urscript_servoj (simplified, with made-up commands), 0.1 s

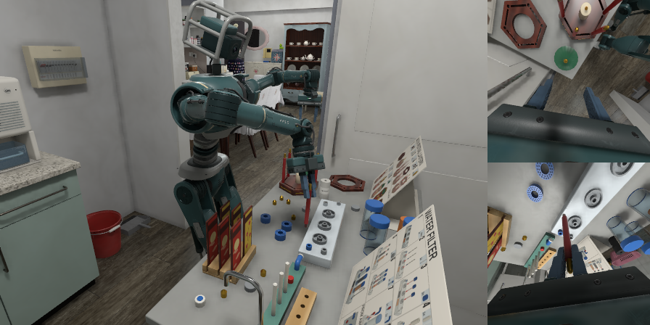R joints 106 46 -118 110 72 -80 114, 487 -265 1011, 28 -30 -91, 74 68 0, 13. L joints 130 76 -118 120 -77 95 -38, 359 341 1113, 0 0 -100, -98 -18 0, 60. Torso joints 463. Base. Camera 592 -1092 1436, -35 86 -37, 93 38 1
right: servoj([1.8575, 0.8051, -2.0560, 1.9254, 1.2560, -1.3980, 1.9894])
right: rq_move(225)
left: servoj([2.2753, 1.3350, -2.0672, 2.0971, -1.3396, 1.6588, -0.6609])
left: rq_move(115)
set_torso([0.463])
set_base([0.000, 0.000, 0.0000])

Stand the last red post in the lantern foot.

right: servoj([1.8280, 0.6914, -2.0060, 1.9649, 1.2682, -1.4279, 2.0587])
right: rq_move(255)
